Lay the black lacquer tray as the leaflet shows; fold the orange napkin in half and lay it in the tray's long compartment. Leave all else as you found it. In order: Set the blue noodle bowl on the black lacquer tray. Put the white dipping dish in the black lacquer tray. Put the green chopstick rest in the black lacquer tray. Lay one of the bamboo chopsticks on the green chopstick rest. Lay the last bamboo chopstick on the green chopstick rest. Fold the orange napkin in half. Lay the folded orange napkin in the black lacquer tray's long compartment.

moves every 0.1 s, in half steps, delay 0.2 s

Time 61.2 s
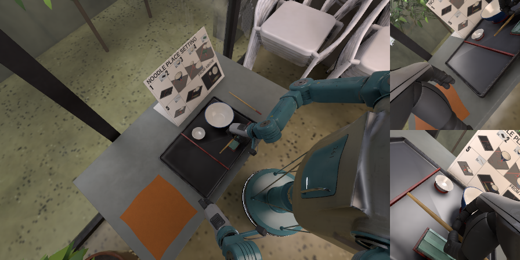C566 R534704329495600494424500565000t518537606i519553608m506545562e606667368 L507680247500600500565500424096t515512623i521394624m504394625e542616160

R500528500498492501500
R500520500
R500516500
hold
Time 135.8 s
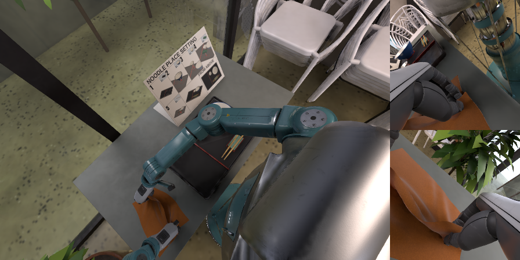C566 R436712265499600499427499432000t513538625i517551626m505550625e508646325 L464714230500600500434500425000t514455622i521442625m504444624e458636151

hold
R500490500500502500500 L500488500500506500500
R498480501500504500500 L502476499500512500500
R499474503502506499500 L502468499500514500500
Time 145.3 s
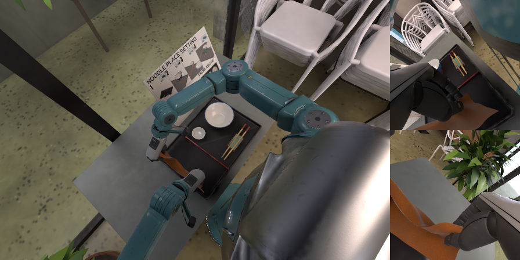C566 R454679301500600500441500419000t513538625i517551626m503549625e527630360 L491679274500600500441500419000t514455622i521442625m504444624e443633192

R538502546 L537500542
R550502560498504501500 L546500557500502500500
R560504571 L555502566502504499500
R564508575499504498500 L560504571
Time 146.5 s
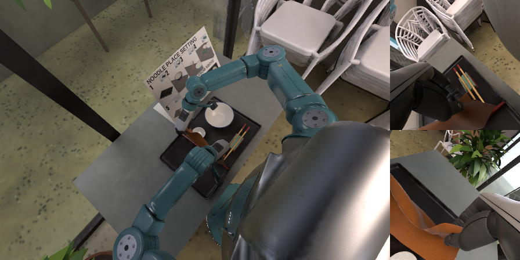C566 R479685331500600500437500422000t513538625i517551626m503549625e560629373 L514682303500600500437500422000t514455622i521442625m504444624e454638229

R476536470504500498500 L476534470502500499500
R472530467505500497500 L474530466503500496500
R477526471510502493500 L478528473507500492500
R483528479516502488500 L483530479513500489500
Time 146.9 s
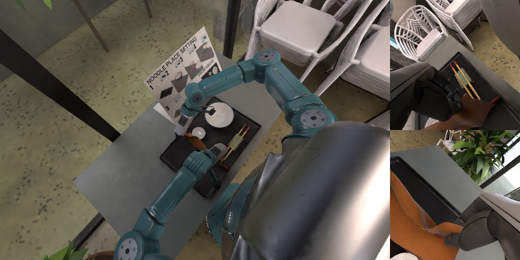C566 R477693328501600500437501422000t513538625i517551626m503549625e556633372 L512688300500600501437500422000t514455622i521442625m504444624e453641224

R484528481521500483500 L482534478516500488500
R483530479522500482500e435498477 L478538473519502484500
R482530478524500481500e429496470 L473540469522502480500e497524421
R483530479527500478500 L472540467522500480500e499518422
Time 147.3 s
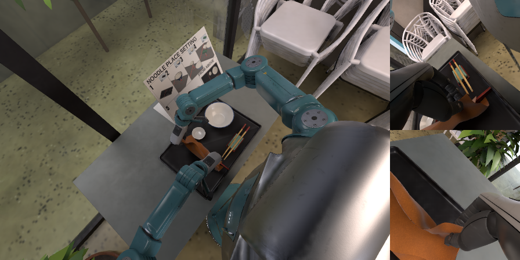C566 R473699324510599511437515423000t513538625i517551626m503549625e545635368 L508694295507599509438511423000t514455622i521442625m504444624e451647211

R484526481527500478500 L474538470522500482500
R487524482525500479500 L478536473521500483500
R488522486522500482500 L480530478519500484500
R489520487522498485500 L482528482516500488500
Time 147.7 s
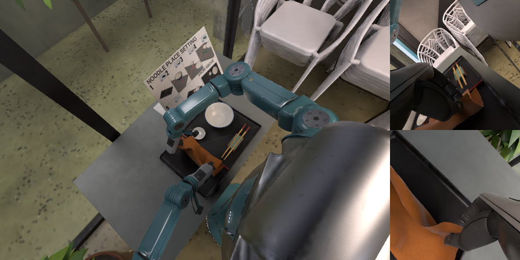C566 R470705320525592530442539429000t513538625i517551626m503549625e530635360 L503703289521595525440532427000t514455622i521442625m504444624e451652195

R490516489516500488500 L486524485513500491500t503488495
R493512490513500489500 L492520488512500492500
L496512493
R499502498 L499504498
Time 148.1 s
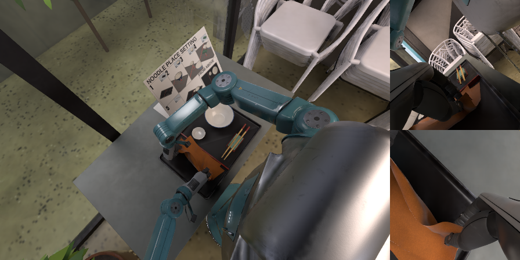C566 R468709318535583543447556436000t513538625i517551626m503549625e519636351 L499708285530588536444547432000t514455622i521442625m504444624e457660185

hold
hold
hold
R495500494 L501500497
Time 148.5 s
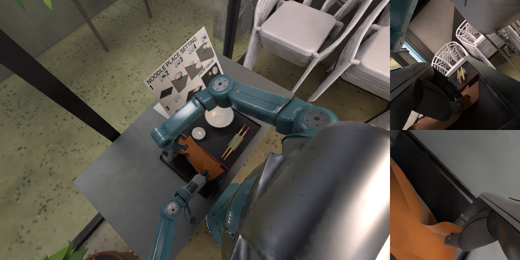C566 R467710317537581546449559437000t513538625i517551626m503549625e517636349 L499710284531587539445550433000t514455622i521442625m504444624e460662183

R491500487
R487500478 L499500494
R484500472 L500500491
R481500471 L499500494
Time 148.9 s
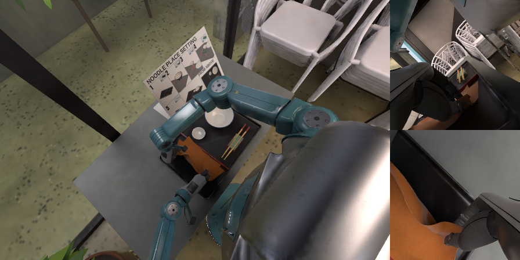C566 R466710315537581546449559437000t513538625i517551626m503549625e516636347 L499710284531587539445550433000t514455622i521442625m504444624e460662183

R484500477 L498500496
R491498487 L498500496
R497494495
R505488506 L502500499
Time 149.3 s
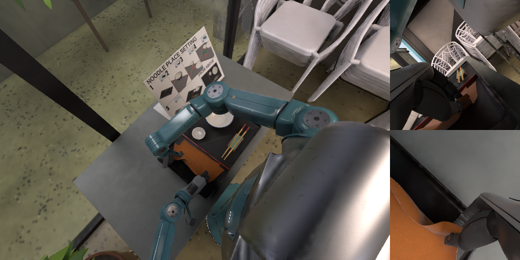C566 R463710309537581546449559437000t513538625i517551626m503549625e512637342 L499710282531587539445550433000t514455622i521442625m504444624e460662182

R514486515
R520492523 L502500499
R525498528 L502500499
R524504526
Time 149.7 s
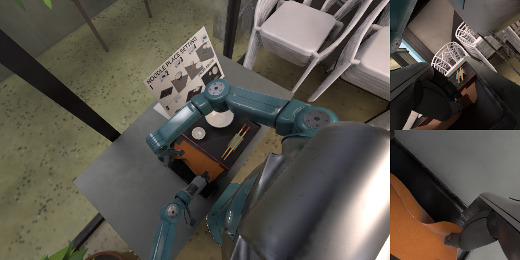C566 R465708311537581546449559437000t513538625i517551626m503549625e513636344 L499710282531587539445550433000t514455622i521442625m504444624e460662181

R522508522
R514510515e511496513
R509510509
hold
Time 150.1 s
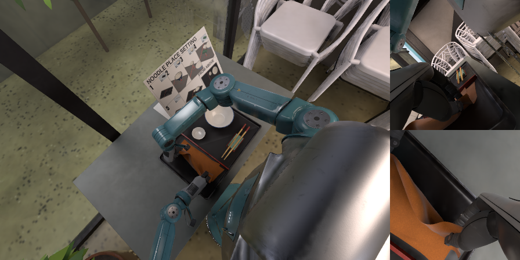C566 R469709317537581546449559437000t513538625i517551626m503549625e518636350 L499710282531587539445550433000t514455622i521442625m504444624e460662181

R501502502
hold
hold
R502490499 L503494501
R503476501 L505488502
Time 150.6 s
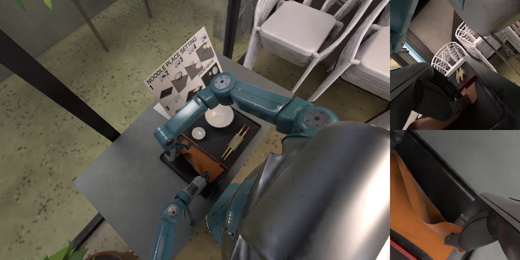C566 R470710318537581546449559437000t513538625i517551626m503549625e519635351 L499710282531587539445550433000t514455622i521442625m504444624e460662181

R506464504 L508482503
R510458506 L509478505e487486504
R512460505 L509478505e486484507
R512468505 L509482505e489488505
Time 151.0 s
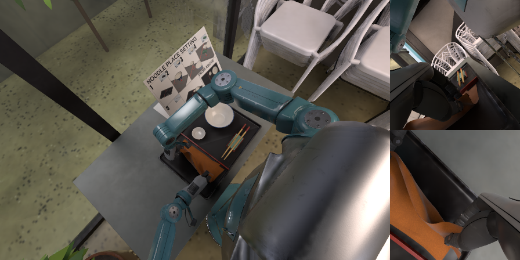C566 R471705318537581546449559437000t513538625i517551626m503549625e520633352 L500708282531587539445550433000t514455622i521442625m504444624e459661181

R510480506 L507490501e495494503
R507492505
R504506503 L498508496
R499518498 L494518492
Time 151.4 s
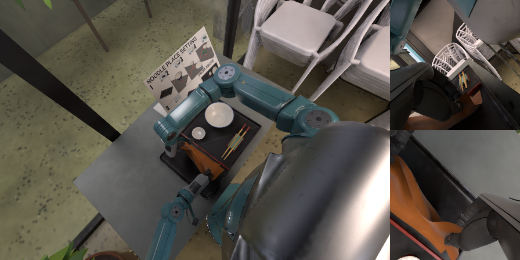C566 R473698319537581546449559437000t513538625i517551626m503549625e522630355 L502704283531587539445550433000t514455622i521442625m504444624e456658183

R497524495 L491522491
R495526494 L492520493
R495526494 L493516495
R495524494 L493512495
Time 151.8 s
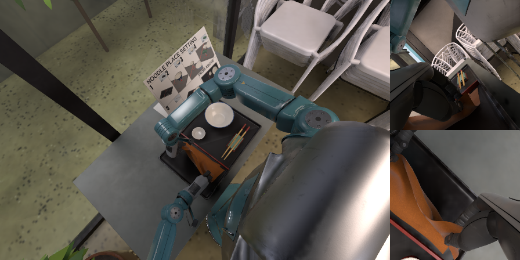C566 R473701319537581545449559437000t513538625i517551626m503549625e522631355 L501707282531587539445550433000t514455622i521442625m504444624e458660181

R496514496
hold
hold
L500502500
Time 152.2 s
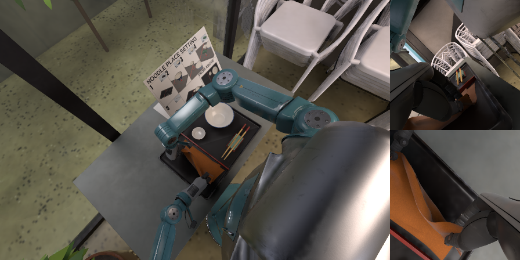C566 R472706318537581546449559437000t513538625i517551626m503549625e520634353 L500709281532587539445550433000t514455622i521442625m504444624e459661180

hold
hold
R504490504 L504486507
R510480511 L510472515
